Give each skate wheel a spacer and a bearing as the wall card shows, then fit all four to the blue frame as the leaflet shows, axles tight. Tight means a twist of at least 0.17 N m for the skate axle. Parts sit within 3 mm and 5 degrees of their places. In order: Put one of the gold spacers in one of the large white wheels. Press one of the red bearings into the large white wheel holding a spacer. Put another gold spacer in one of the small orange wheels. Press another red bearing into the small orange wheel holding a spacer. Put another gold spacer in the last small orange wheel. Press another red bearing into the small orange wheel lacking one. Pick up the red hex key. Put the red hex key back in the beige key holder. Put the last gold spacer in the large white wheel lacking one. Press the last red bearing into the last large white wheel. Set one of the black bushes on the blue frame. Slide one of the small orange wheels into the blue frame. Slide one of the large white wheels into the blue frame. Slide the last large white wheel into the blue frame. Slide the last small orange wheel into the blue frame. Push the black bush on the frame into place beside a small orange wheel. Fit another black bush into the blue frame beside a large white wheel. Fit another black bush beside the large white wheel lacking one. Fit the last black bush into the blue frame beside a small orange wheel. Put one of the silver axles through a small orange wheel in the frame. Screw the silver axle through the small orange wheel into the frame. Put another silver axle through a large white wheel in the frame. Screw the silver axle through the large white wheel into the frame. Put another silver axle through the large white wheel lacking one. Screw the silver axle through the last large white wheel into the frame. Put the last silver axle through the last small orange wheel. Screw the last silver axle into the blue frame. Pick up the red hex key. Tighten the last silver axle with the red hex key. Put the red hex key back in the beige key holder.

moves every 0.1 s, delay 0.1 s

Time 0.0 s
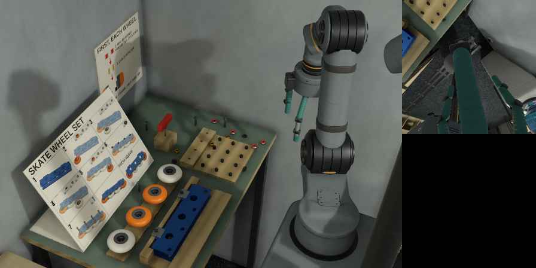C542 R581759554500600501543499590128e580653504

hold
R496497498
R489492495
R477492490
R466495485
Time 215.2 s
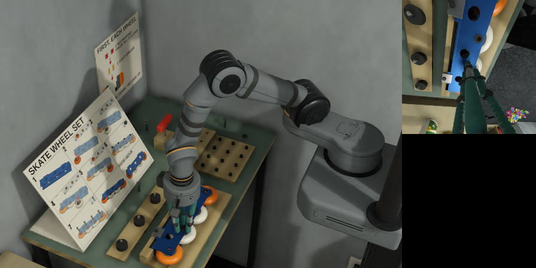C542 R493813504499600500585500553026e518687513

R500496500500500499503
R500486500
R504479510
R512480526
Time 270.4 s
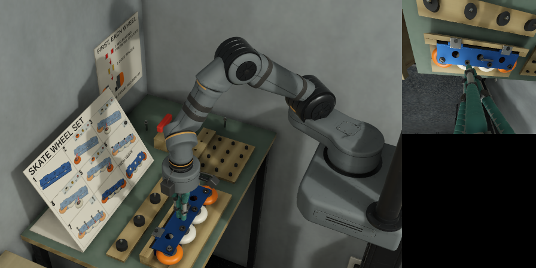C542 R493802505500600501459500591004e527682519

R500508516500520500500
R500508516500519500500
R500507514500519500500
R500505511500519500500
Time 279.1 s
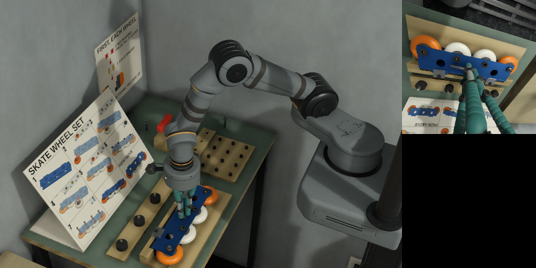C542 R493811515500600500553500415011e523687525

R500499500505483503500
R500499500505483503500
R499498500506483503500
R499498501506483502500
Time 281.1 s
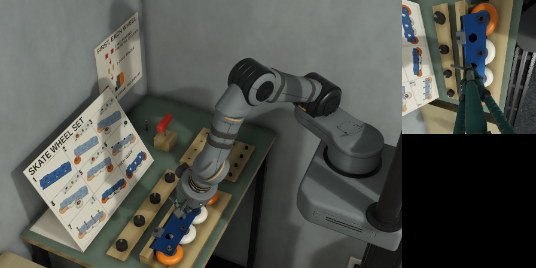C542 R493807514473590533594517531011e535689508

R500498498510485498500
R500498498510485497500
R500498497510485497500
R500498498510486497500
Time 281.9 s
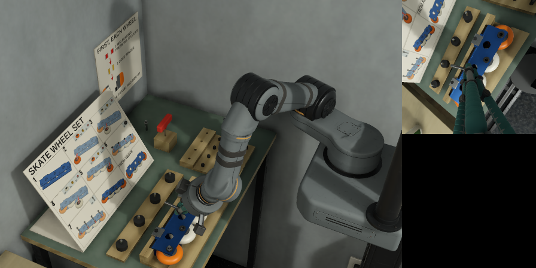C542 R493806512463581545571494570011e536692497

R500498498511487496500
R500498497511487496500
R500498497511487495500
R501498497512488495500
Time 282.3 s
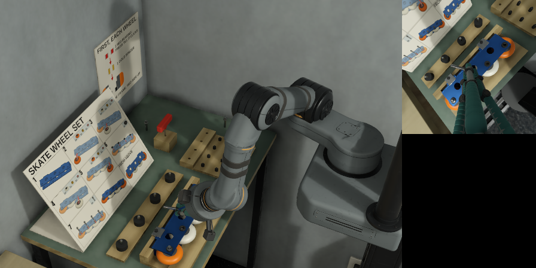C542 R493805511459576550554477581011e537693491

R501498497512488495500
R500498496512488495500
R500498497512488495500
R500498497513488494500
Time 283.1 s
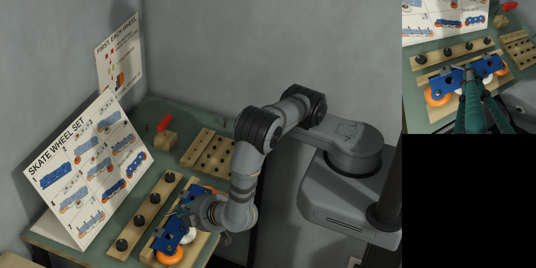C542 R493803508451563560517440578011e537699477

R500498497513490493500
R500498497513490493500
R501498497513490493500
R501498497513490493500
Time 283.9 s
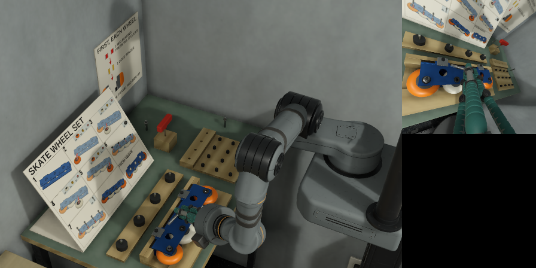C542 R493802506445549567482414548011e538707463

R500498497514492492500
R500499497514492492500
R500499498514493492500
R500499498514493492500
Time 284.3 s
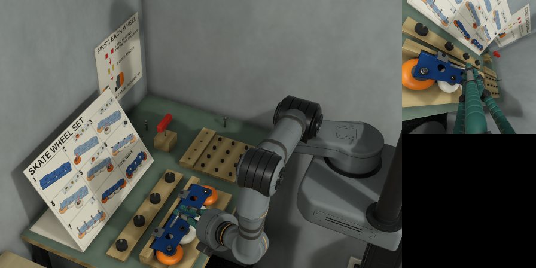C542 R493801505442542570469409529011e538711457

R501498498514493492500
R501498497515494492500
R500499498515494491500
R500499498515495491500
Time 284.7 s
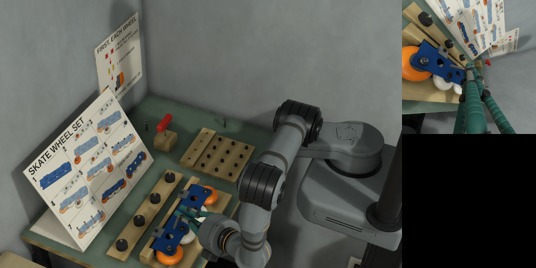C542 R494800504440533573454411502010e538717451

R500499498514495492500
R501499498514495492500
R501499498515495491500
R500499498515496491500
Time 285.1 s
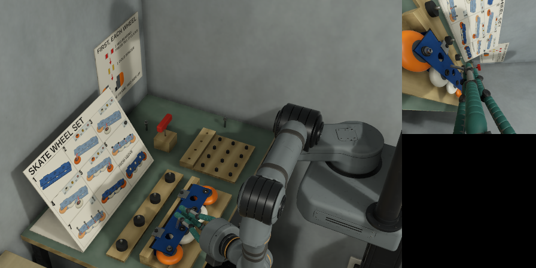C542 R494800503438525574443420479010e539722447

R500500498515496491500
R500500498515497491500
R500500499515497491500
R500501499515497491500
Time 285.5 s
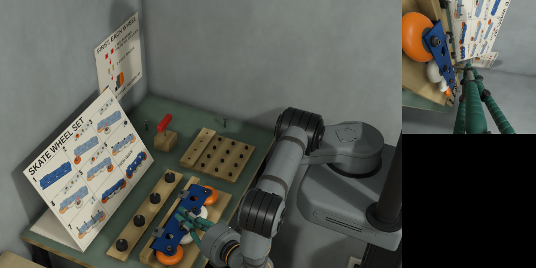C542 R494800503437516576435436460010e539728443

R500503499512498493500
R500505499508499495500
R500504500504499497500
hold
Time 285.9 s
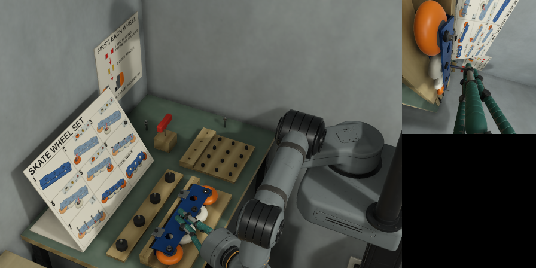C542 R494801502436510576430450449010e539735441

hold
R503502500500500504500
R505503500501500507500
R503503499501500505500
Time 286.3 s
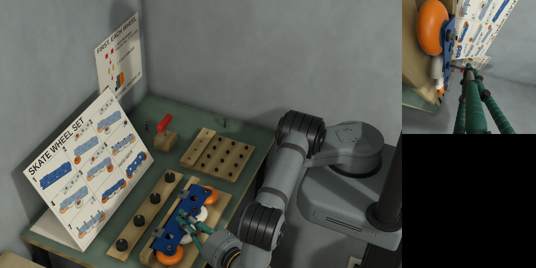C542 R495802502436508576432448448010e539737441

R501502500
R500502501
R500503501
R500504500
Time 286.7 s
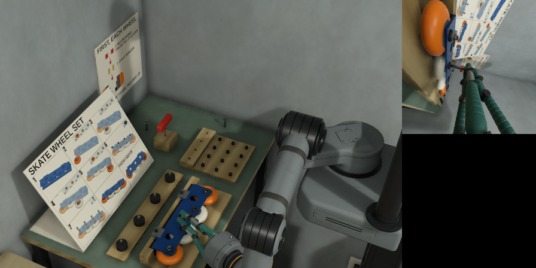C542 R495803502436505576434446448010e540740440

R500505499500500500500
R499506499
hold
R498507500
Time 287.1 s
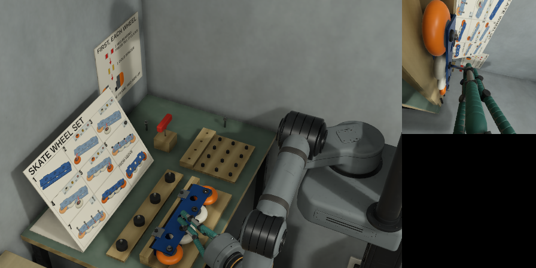C542 R495803502436503577435446447010e540742440

hold
hold
R498505500
R498503500
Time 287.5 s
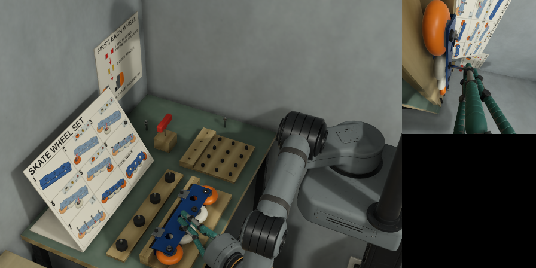C542 R496803502436503576435445447010e541743440

R498502500
R498501500
R499498500
R499496500
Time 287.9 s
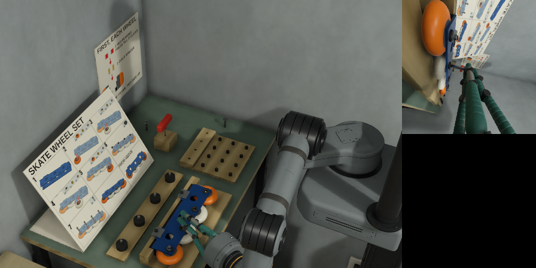C542 R495803502436505576434446448010e540741440

R500496500
hold
hold
hold
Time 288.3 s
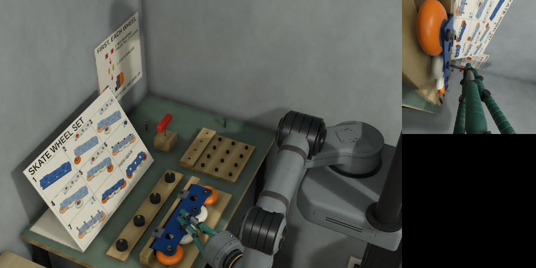C542 R495802502436505576434446448010e540739440

R500501501496500500500
R500501502492500499500
R500502502493500499500
R500502500
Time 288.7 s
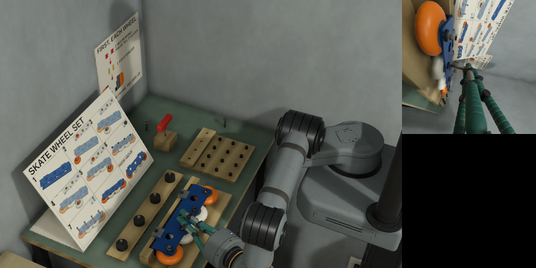C542 R495802503435511575434443452010e540736441

R499502499
R499503499
R500504500
R500504500
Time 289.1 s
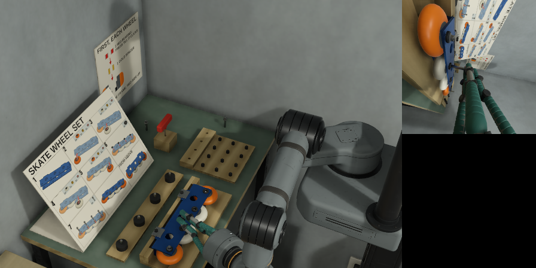C542 R495803502436512576434442452010e540736441

R500503500
R500503500
hold
hold
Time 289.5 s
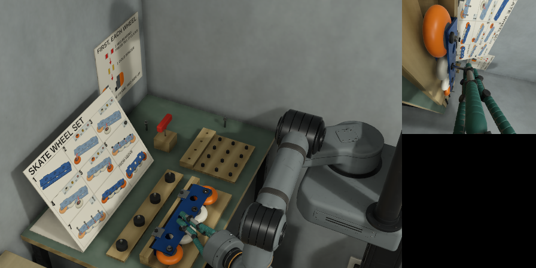C542 R495805503435512575434442452010e540737441

hold
R500501500
R500502500
R500503500
R500504500
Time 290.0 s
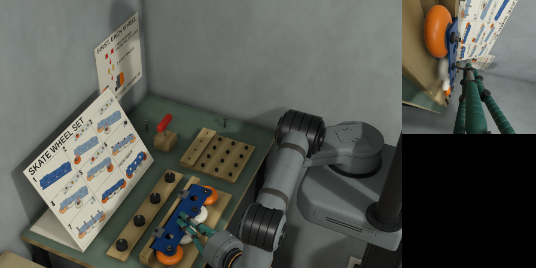C542 R495805503436512575434442452010e540738441

R500505500
R500504500
R500503500
hold
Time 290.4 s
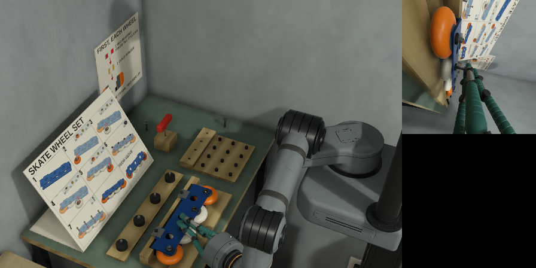C542 R495807503435512575434442452010e540740441

hold
hold
R500502500
R500506500
R499507500
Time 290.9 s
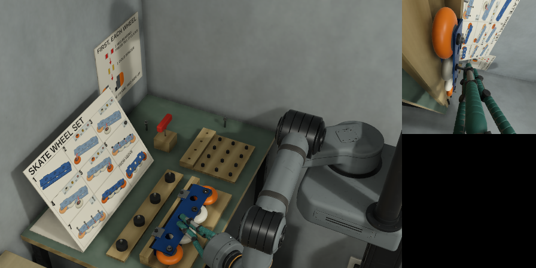C542 R495808502435512575434442452010e540740441

R499507500
R500506500
R500504500500500500514
R500502499
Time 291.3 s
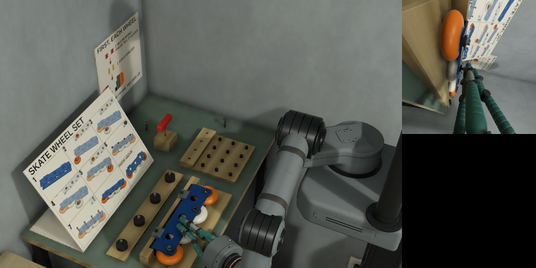C542 R495810503436512576434442452010e540743442

R500501499
hold
hold
hold
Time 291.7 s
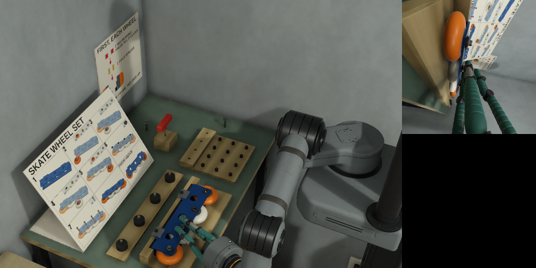C542 R495811502436512576434442452024e540744442

hold
Re503499506
Re505499510
Re506500513
Re505500516
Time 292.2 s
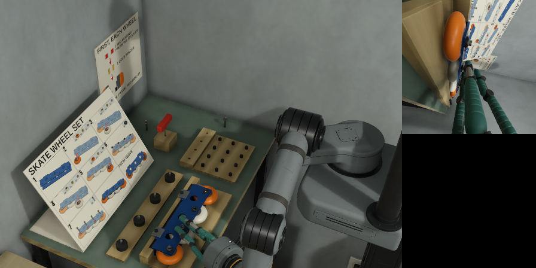C542 R495811502436512576434443452024e541744444

Re505499517
Re506501518
Re506500518
R500497501500500500497e504498514
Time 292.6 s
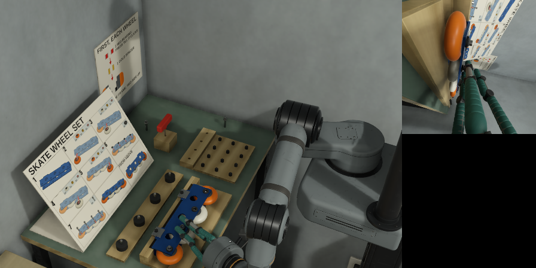C542 R495811502436512576433443452024e544744451

R500490501499500499500
R500486500497500497500
R500490500492500494500
R500495501488500490500
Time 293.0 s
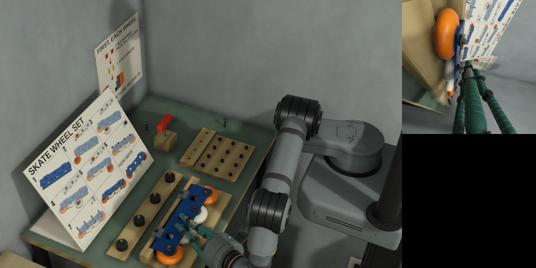C542 R495808502436515575432443454021e545738455

R500497501487500489500
R500498501487501488500
R500498501487501488500
R499499501486501488500
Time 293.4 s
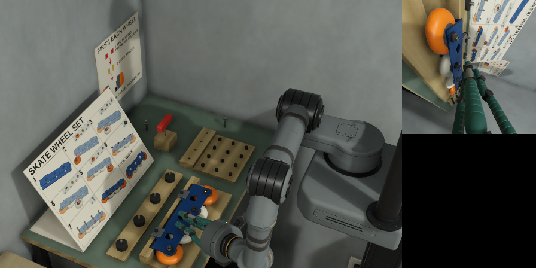C542 R495806503440539570423447464021e544720462

R498499502486501489500
R498499502487500489500
R499500502487500488500
R499501501486500488500
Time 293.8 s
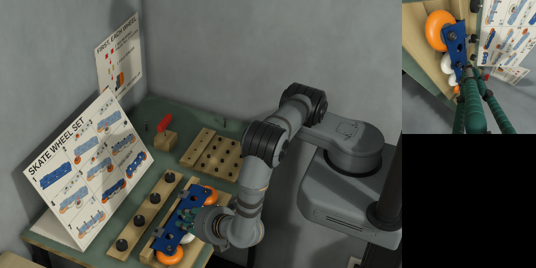C542 R494805503449562560415454474021e541704474

R498501502486501488500
R499501502486501488500
R499501501486500488500
R499501501486500488500
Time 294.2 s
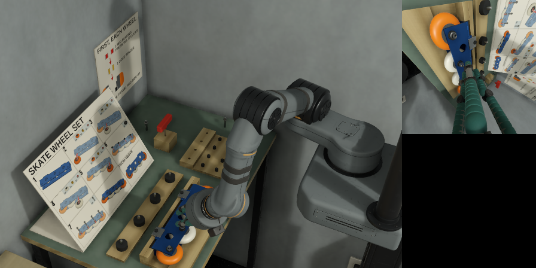C542 R494806504462581545408466483021e536692488

R499501501487501488500
R499501500486500488500
R500502500486500488500
R501502500486500488500e480488522
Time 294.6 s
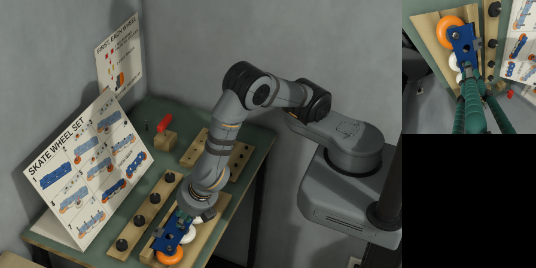C542 R493806504477593527403479488021e531684500

R501502499486500487500
R500503499487500488500
R500505498489500491500
R501505498492500494500
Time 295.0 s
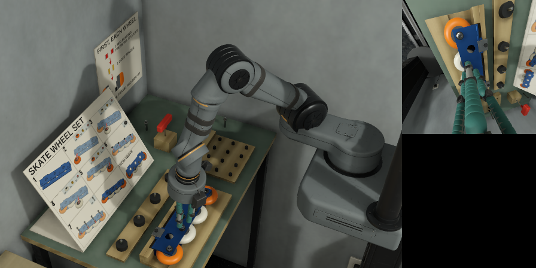C542 R493807504494600508401495491021e521680508

R501502500496500497500
R501501500498500499500
hold
hold
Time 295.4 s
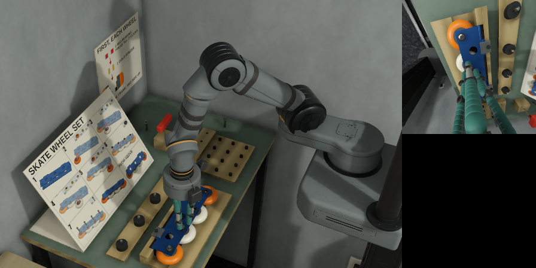C542 R493808504499600500400499491021e518681512

R500503500
R499506500
R499507500
R499505500
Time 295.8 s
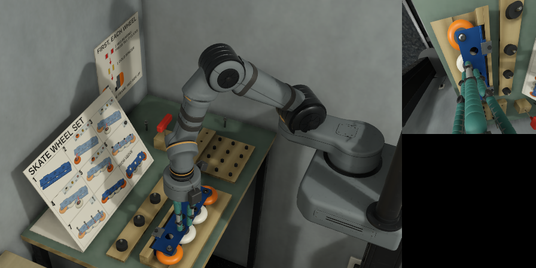C542 R493810504500600500400500491021e517682512

R500503500
hold
hold
R500500500500500500479
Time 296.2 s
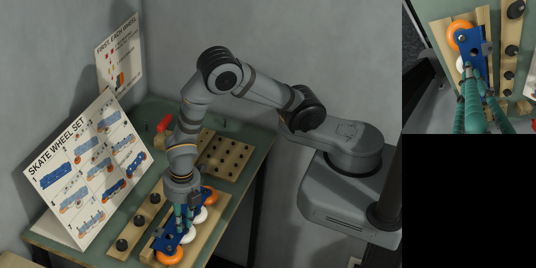C542 R493811504499600500400499491021e516683511

hold
hold
hold
hold
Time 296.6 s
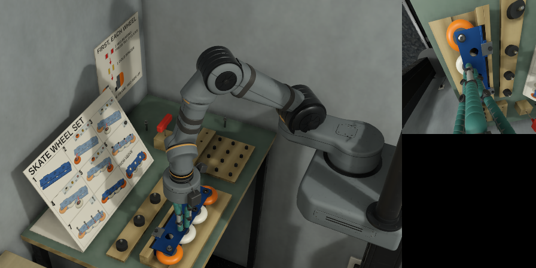C542 R493811504499600500400499491010e516683511

hold
hold
hold
R500500500500504500500
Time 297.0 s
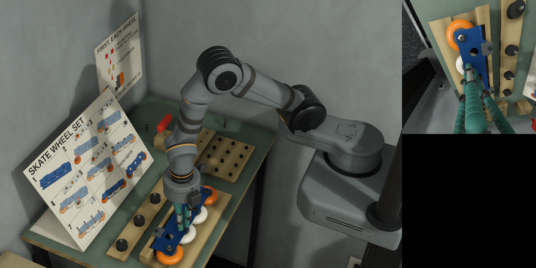C542 R493811504499600500400499491009e516683511

R500500500500522500500
R500500500500541500500
R500500499500550500500
R500500499500552500500
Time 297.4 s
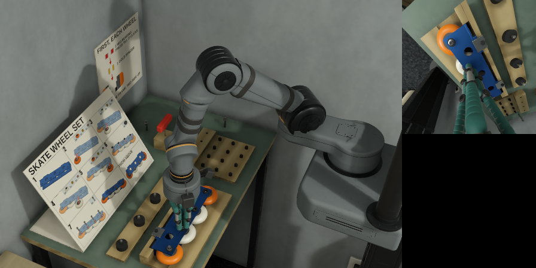C542 R493811504499600500405499532008e516683511

R500500500500552500500
R500500500500552500500
R500500500500553500500
R500500500500553500500
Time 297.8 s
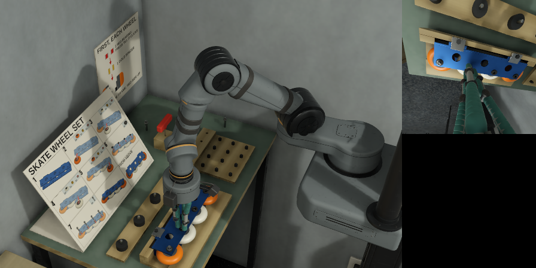C542 R493811504500600500456500590008e515683510

R500500500500552500500
R500500500500552500500
R500500500500553500500
R500500500501552500500
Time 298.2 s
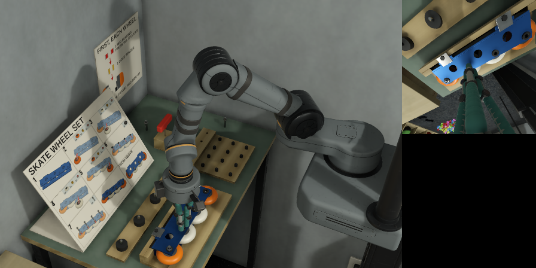C542 R493811504500600500533500594008e514682509

R500500500501552500500
R500500500500552500500
R501500500500553500500
R501500499500552500500
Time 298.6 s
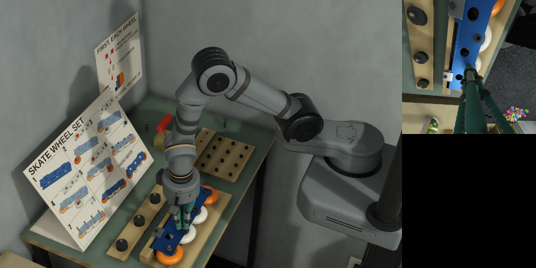C542 R493811504500600500590500544008e513682508

R501500499500552500500
R501500499500552500500
R501500499500552500500
R501500499501552499500
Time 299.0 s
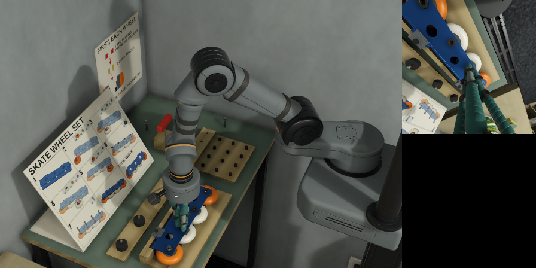C542 R493811504500600500594500467008e512682507

R501500499500552499500
R501500499500549500500
R501500499500530500500
R501500499500510500500
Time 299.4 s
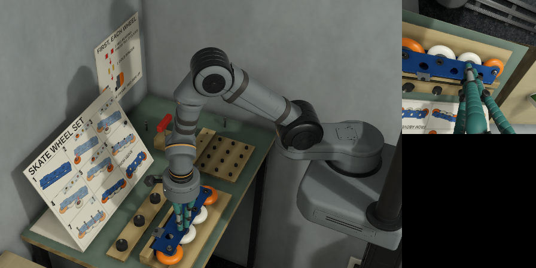C542 R493811504500600500548500412008e512681506

hold
hold
R501500499500499499510
R501500499500495499508
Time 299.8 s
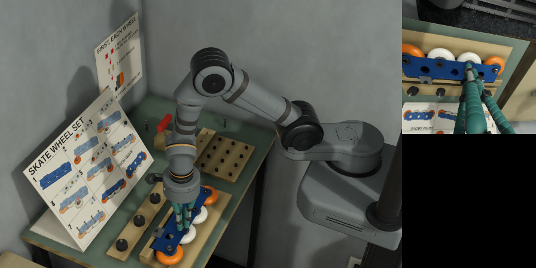C542 R493811504500600500545500411008e512681506

R500500499500477500500
R499500500500458500500
R499500501500449500500
R500500500499447500500
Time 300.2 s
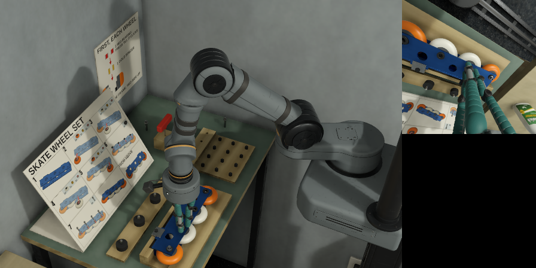C542 R493811504500600500578500437017e512682506

R500500500499447500500
R500500500500447500500
R500500500500447500500
R500500500499447500500
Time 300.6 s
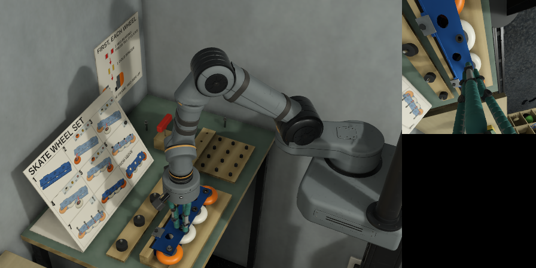C542 R493811504500600501599500512017e512682507

R500500500499447500500
R500500500499447500500
R500500500500447500500
R500500500500447500500
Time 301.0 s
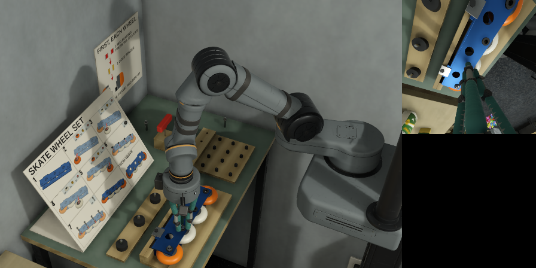C542 R493811504500600500561500579017e513682508

R500500500500447499500
R500500500500447499500
R500501501499447500500
R500500500499447500500
